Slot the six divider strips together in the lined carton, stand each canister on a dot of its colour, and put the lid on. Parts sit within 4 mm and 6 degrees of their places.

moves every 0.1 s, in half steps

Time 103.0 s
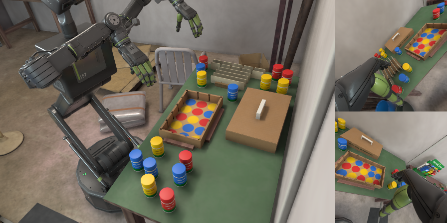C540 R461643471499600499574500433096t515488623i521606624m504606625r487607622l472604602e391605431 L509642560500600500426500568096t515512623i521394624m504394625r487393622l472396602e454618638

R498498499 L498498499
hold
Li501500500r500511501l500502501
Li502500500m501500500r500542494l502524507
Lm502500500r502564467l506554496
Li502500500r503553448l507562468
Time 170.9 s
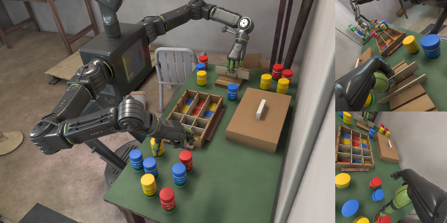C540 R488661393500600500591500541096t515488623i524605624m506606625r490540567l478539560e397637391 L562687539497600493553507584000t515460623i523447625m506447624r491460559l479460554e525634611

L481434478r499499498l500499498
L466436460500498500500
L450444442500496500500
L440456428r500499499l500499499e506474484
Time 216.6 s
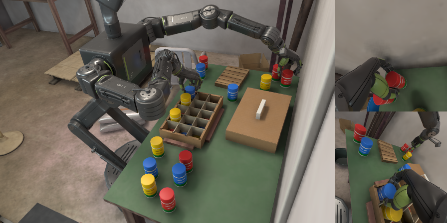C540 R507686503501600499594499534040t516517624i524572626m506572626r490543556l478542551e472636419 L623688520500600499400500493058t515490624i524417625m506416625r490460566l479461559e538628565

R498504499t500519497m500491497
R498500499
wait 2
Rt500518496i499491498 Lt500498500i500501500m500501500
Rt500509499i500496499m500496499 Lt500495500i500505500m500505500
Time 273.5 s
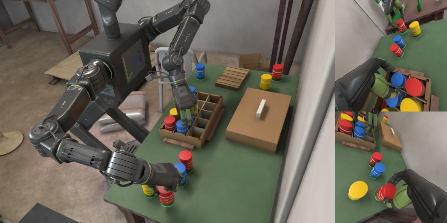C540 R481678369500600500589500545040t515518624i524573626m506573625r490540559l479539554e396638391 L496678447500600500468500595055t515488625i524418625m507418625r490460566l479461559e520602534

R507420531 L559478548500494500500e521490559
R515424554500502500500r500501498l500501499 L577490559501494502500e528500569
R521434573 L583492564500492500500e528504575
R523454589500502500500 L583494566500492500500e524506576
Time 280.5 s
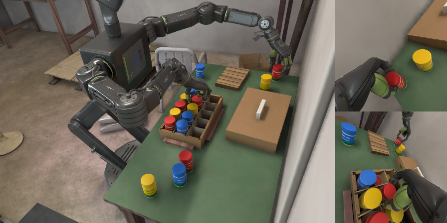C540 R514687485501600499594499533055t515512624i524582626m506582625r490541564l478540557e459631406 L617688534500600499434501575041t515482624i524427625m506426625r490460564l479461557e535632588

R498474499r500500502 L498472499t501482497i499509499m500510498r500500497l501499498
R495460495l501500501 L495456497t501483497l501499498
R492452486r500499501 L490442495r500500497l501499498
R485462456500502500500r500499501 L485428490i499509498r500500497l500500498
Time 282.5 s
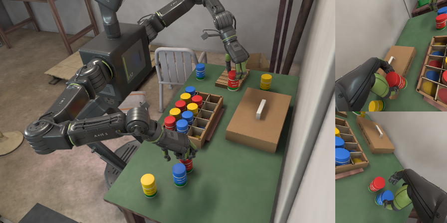C540 R491678396500600501600500509055t515512624i524582626m506582625r490540566l478539560e393637392 L550662487500600500456500590040t515482624i524427625m506427625r490457556l478459551e528605585

R490508463498504501500 L419496442498508501500e496472451
R495508483 L417496443498508501500e493468446
R499508496 L418498445500510500500t500482496e492474442
L425498449500510500500e492480444
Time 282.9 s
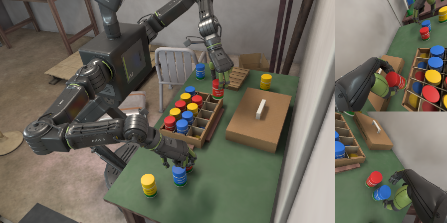C540 R490680392500600500600500508055t515512624i524582626m506582625r490540566l478539560e392637392 L532662474500600500463500593040t515482624i524427625m506427625r490457556l478459551e527599574

R499500502 L433500455498508501500e491482448
L443502462498506501500
L454504471500506500500
L468508482
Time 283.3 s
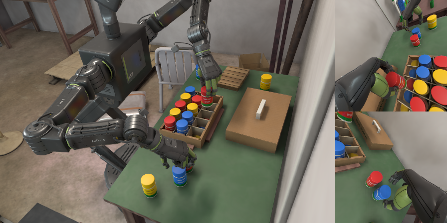C540 R490680392500600500600500508055t515512624i524582626m506582625r490540566l478539560e391637392 L522663466500600500467500594040t515482624i524427625m506427625r490457556l478459551e525596564

L481510491
L491510498
L498506501
L501502502
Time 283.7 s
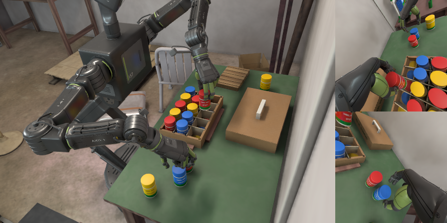C540 R490680392500600500600500508055t515512624i524582626m506582625r490540566l478539560e392637392 L519665465500600500467500594040t515482624i524427625m506427625r490457556l478459551e525596561

hold
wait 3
R501498504 L499498504
R502498506 L500498506
L502498506
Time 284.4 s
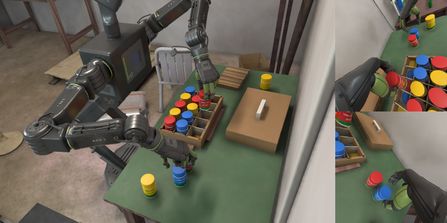C540 R491680392500600500600500508055t515512624i524582626m506582625r490540566l478539560e392637392 L519666465500600500467500594040t515482624i524428625m506427625r490457556l478459551e525596561

R499496504
hold
hold
R499508502t500498500i500502500m500502500 L497500503498502501500
R501520502 L494506502
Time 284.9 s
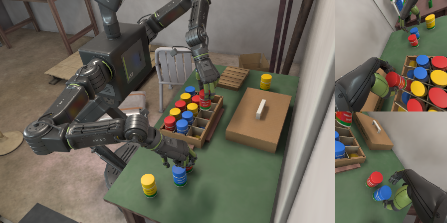C540 R491681392500600500600500508056t515512624i524583626m506582625r490540566l478539560e392637392 L520666465500600499468501595040t515482624i524428625m506427625r490457556l478459551e526597562

R501526502i500501500 L496522501
R501526502 L498536501499500498500e502506485
R499520502 L499546502e503510482
R499512502499500498500 L497548503e508518483
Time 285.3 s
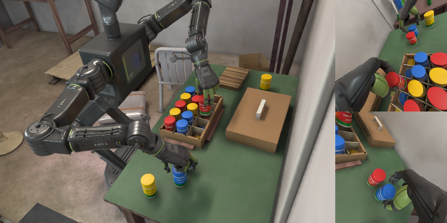C540 R491687392500600500600500508059t515510624i524584626m506584625r490540566l478539560e392638392 L519674465501600499468501595040t515482624i524428625m506427625r490457556l478459551e527599559

R499506502 L499550504e510520485
L501544504
L499536502
L497526503
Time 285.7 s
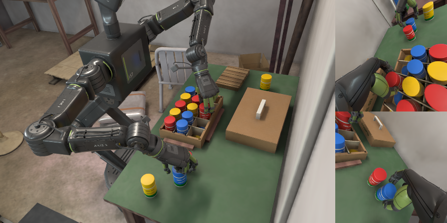C540 R491688392501600500600499508059t515510624i524584626m506584625r490540566l478539560e391639392 L519684465500600499468501595040t515482624i524428625m506427625r490457556l478459551e529603556

L499516502
L499510502
hold
hold
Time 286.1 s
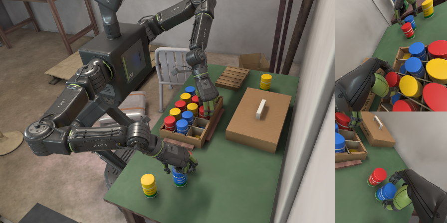C540 R491688392501600500600499508059t515510624i524584626m506584625r490540566l478539560e391639392 L519687465500600499468502595040t515482624i524428625m506427625r490457556l478459551e530605556

hold
Rt500505500i500495500m500495500 Lt500491499i500504499m500505499
Lt500501500i500501500m500501500
Rt500505500i500495500m500495500 Lt500502500i500498500m500498500
Rt500504500i500495500m500495500 Lt500504500i500496500m500496500
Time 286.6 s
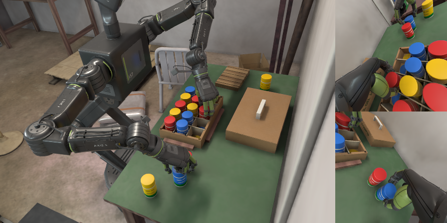C540 R491688392501600500600499508049t515515624i524579626m506579625r490540566l478539560e391639392 L519687465500600499468502595044t514484624i524426625m506426626r490457556l478459551e530605556

Rt500504500i500495500m500495500 Lt500506500i500491500m500491500r500501502l500501501
Rt500504500i500494500m500495500 Lr500503503l500502505
Rt500504500i500494500m500495500 Lt501502500m500495500r500502506
Ri500498500m500499500 Lr500501504
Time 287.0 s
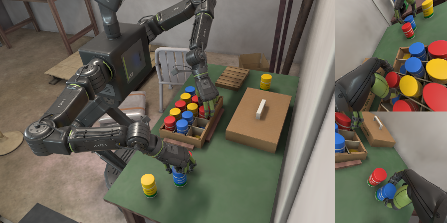C540 R491688392501600500600499508043t515516625i524574626m506574626r490540566l478539560e391639392 L519687465500600499468502595056t515489624i524418625m506418626r490460560l478461555e530605556

Rt501510499i499496499m500496499r500500498l501501498 Lr500500503
Rt502517497i499493498m500494498r500500497 Lr500500502l501500502
R499492502t502518496i499492498m500493497l501500497 L501494502r500500502
R499480502t501519496i499490498m500491497r500500497l501500497 L501484502r500500502
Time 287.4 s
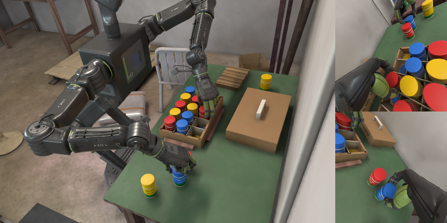C540 R491687392500600500600500508041t515519624i524574625m506574625r490540564l479539557e391639392 L519686465500600499468501595056t515489624i524418625m506418626r490460563l479461557e530605556

R501462504r500500497 L499468504r500500502l500500502
R499444504r500500497l500500498 L498454507r500500502
R499426504r500500497l500500498 L499454527500504500500r500500502l500500502
R499412502 L502468558500508500500e493478562
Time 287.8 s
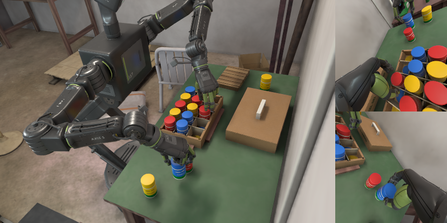C540 R491675392501600500600499508040t515519624i524574625m506574625r490540560l479539554e392637392 L519678469501600499470502595056t515489624i524418625m506418626r490460566l479461559e528601560

R502402508r500501497l500501498e516474499 L503482584500510500500
R505400517500498500500 L503488599501512502500
R516420541500496500500 L503492603501512502500
R530458577501494502500r499501498l500501498 L503496603502512499500
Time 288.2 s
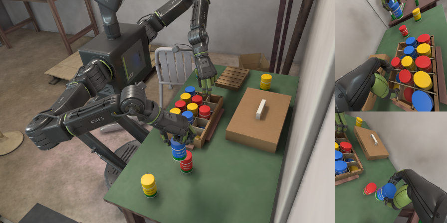C540 R493657398501600500600499510040t515519624i524574625m506574625r491541558l479540553e396632391 L520676490501600498478502598056t515489624i524418625m506418626r490460566l479461560e527601582

R538486597500492500500 L504498603502512499500
R540498603500490500500 L504498601501514502500e477554617
R540502605500490500500r500502499 L502498601501514502500e468566615
R541504607500492500500 L503500603502512499500e457566610
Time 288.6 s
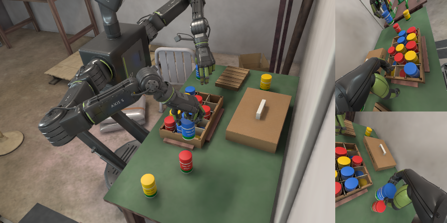C540 R502657421500600500599500517040t515519624i524574625m506574625r490542556l478541551e408628391 L521676512500600498488502599056t515489624i524418625m506418626r490460566l479461560e522612608

R540504605500492500500 L504500603502512499500e446566601
R540504603499492498500 L504500603502514499500e436574595
R539504601501492498500 L502502601502514501500e432582582
R540504603502490499500 L502502601502514501500
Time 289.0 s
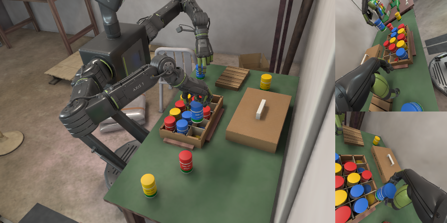C540 R511659443500600500597500523040t515519624i524574625m506574625r490543556l478541551e424623393 L522676534501600499498501600056t515489624i524418625m506418626r490460566l479461560e508629629

R541506601500490500500 L504502595502512499500
R541506601499492498500e587478533 L505504582502510499500
R538508595502492499500e582478539 L502506566502508501500
R533508586500492500500e574484539 L501508548502506501500
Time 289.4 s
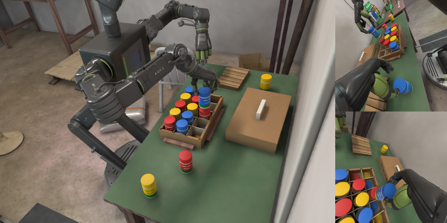C540 R521661465500600500595500530040t515519624i524574625m506574625r490543556l478541551e444619400 L523678551500600499505501600056t515489624i524418625m506418626r490460566l479461560e494643639

R527508573499494498500e562492536 L502510529502504499500
R521508560501494498500e551496533 L501510510
R517508543502496499500e536498525 L498506501
R510510526
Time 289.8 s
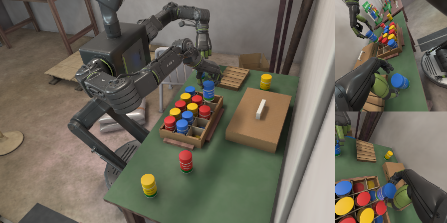C540 R525664478500600500594500533040t515519624i524574625m506574625r490543556l478541551e455618407 L524680554501600500506500600056t515489624i524418625m506418626r490460566l479461560e491646640

R504510515
R502508506499498498500 L498498499
R498504501
hold
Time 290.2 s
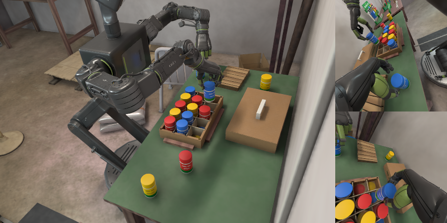C540 R526666479500600500594500534040t515519624i524574625m506574625r490543556l478541551e457619408 L524680553501600500506500600056t515489624i524418625m506418626r490460566l479461560e491646640

R497498497
hold
hold
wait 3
R497498497 L497498497
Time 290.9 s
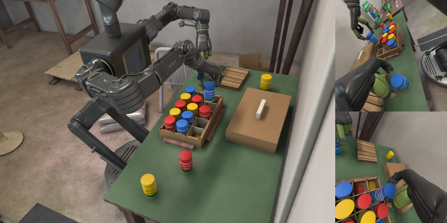C540 R526666479501600500594500534040t515519624i524574625m506574625r490543556l478541551e457619408 L524680553501600500506500600056t515489624i524418625m506418626r490460566l479461560e491646640

L496498495
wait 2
R498496499
L498500499t500502500i500498500m500498500
R498502499 L496508499
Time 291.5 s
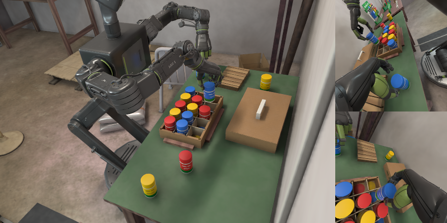C540 R526666479500600500594500534040t515519624i524574625m506574625r490543556l478541551e457619408 L524680553501600500506500600056t515489624i524418625m506418626r490460566l479461560e491645640

R496508499502502501500 L496518499
R496522499 L496526499
R498536499 L498528501
R498548499 L500520500
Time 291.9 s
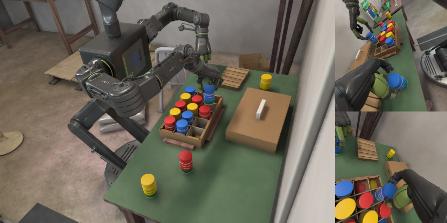C540 R526671479500600501594500533040t515519624i524574625m506574625r490543556l478541551e457622407 L523686553501600500506500600059t515490624i524416625m506416626r490460566l479461560e490646641

R498550499 L498512499
R498548499 L498506499
R498544499e507518502
R498536501
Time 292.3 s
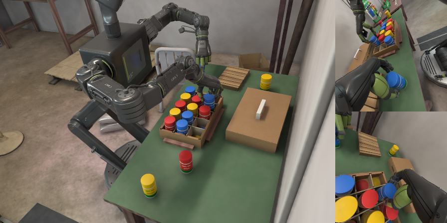C540 R526682478500600501594500533040t515519624i524574625m506574625r490543556l478541551e458627407 L523688553501600500506500600059t515490624i524416625m506416626r490460566l479461560e490646641

R498526501
R498518499
R498510499
hold
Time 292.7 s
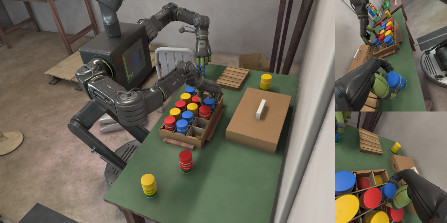C540 R526687479500600501594500533040t515519624i524574625m506574625r490543556l478541551e459630407 L523688553501600500506500600059t515490624i524416625m506416626r490460566l479461560e489646641

hold
hold
R498498499t501509498i499495499m500495499 Lt500495500i500505500m500505500
Rt499500500i500499500m500499500
Rt500498500i500502500m500502500 Lt500495500i500505500m500505500
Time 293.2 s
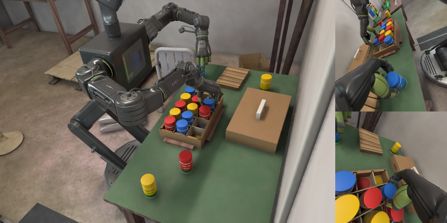C540 R526687479500600501594500533043t515517624i524574625m506575625r490543556l478541551e459630407 L523688553501600500506500600051t515486624i524420625m506420626r490460566l479461560e489646641

Rt500496500i500505500m500505500 Lt500496500i500505500m500506500
Rt500494500i500508500m500508500r500499502l500499501 Lt500496500i500505500m500506500
Rm500506500r500497503l500498505 Lt500496500i500505500m500506500
Rt500497500i500503500m500503500r500498506 Lt500501500i500505500m500506500
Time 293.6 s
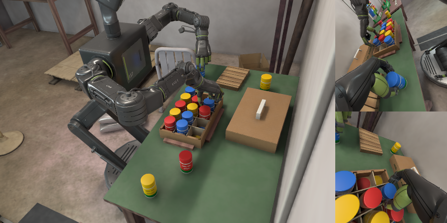C540 R526687479500600501594500533055t514512624i524582625m507582625r490541558l478540553e459630407 L523688553501600500506500600043t515484625i524426625m506426626r490460566l479461560e489646641

Rr500499504 Li500505500m500501500
Lt500497500i500501500m500502499
Rr500500502l501500502 Lt500487498i499502499m500503498r500500498l500500498
Lt501481497i499505499m500507498r500500497
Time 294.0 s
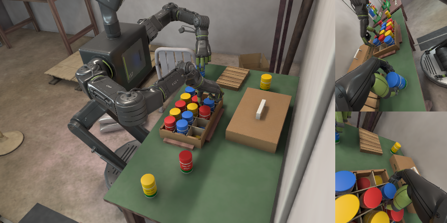C540 R526687479500600501594500533056t515511624i524582625m507582625r490541562l478539557e459630407 L523688553501600500506500600041t515483624i524427625m506427625r490460565l478461559e490646641

Rr500500502 Lt501481496i499507498m500508497l501500497
R498492499r500500502l500500502 L498492499t501482497i499509499m500510498r500500497
R498482499r500500502 L498482499i499510498m500510497r500500497l501499498
R496472493r500500502l500500502 L499466496l501499498
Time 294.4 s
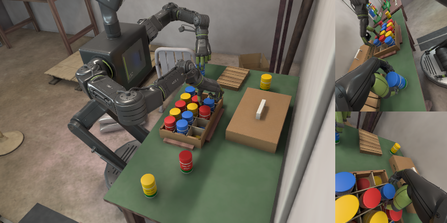C540 R526685478500600501594500533056t515511624i524582625m507582625r490540564l478539559e459629407 L523686553501600500506500600040t515482624i524427625m506427625r490460561l479460556e490646641

R491464482500498500500r500500502 L497450490i499509498r500500497l500500498
R483464463 L496438478502498499500l500500498
R475470441500496500500 L495432462502496499500
R467480422500496500500e431492462 L494432441500492500500r500499498l500499498
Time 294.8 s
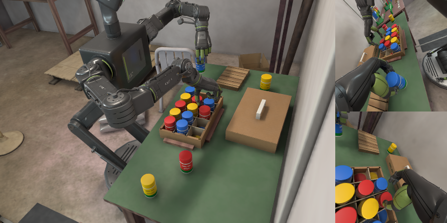C540 R522678469500600501594500535056t515511624i524582625m507582625r490540566l478539560e451627402 L523673547501600500504500600040t515482624i524428625m506427625r490460559l479460554e495641638

R463488413500496500500 L490440422500490500500
R461490407500496500500 L489452410500490500500
R461492407500494500500 L490466405500490500500r499499498l500499498e562418441
R462496409500494500500 L490476401498488501500e557416430
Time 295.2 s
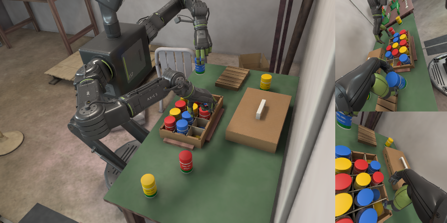C540 R514676449500600501592499539056t515511624i524582625m507582625r490540566l478539560e432628394 L521664527500600501496499600040t515482624i524428625m506427625r490459557l478459552e510624627

R462498409498496501500 L490482399498488501500e554420418
R461498407498496501500 L490488399500488500500m500509498r500498499e551428408
R461496407500494500500 L490492401499488498500e541434403
R462498409500494500500 L490494401498488499500e531438398
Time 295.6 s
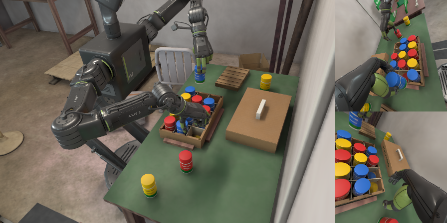C540 R506676428500600501591499542056t515511624i524582625m507582625r490540566l478539560e415632390 L518662505500600501488499599040t515482624i524428625m506427626r490457556l478458551e520608607

R462500411500496500500 L490496401498488499500e524446393
R464502417498496501500 L490498401498488499500e518454389
R467504428498496501500 L490500401498488501500e512462388
R476504445500496500500 L490500401498488501500e504468389
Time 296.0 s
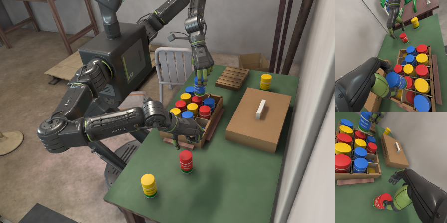C540 R498677410500600501589499545056t515511624i524582625m507582625r490540566l478539560e404635390 L516662482499600501479499598040t515482624i524428625m506427626r490457556l478458551e525597582

R482506459 L490500401498488499500e497476388
R489508476498498501500 L492500407498490499500e492486398
R496510493 L493500417498490499500e489492410
R499506502 L494500429499490498500e488498422
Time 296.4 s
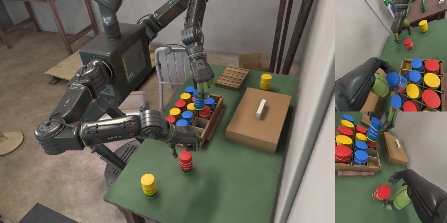C540 R497680405500600500589500546056t515511624i524582625m507582625r490540566l478539560e401636390 L514663461500600500471500596040t515482624i524428625m506427626r490457556l478458551e523593559

R499500504 L496500443e490502434
L498504457498496501500e492504450
L499506473498496501500
L499508488
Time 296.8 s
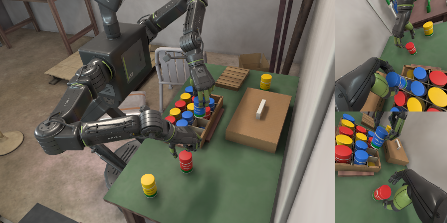C540 R496680406500600500589500546056t515511624i524582625m507582625r490540566l478539560e401636390 L513664453499600500468500595040t515482624i524428625m506427626r490457556l478458551e521594548

L499508496
hold
L499500504
L499498504
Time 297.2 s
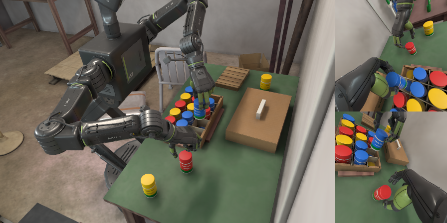C540 R496680406500600500589500546056t515511624i524582625m507582625r490540566l478539560e401636390 L513666452499600500468500595040t515482624i524428625m506427626r490457556l478458551e521594547

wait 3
R499498504
R500498506 L500496506
R502498506
hold
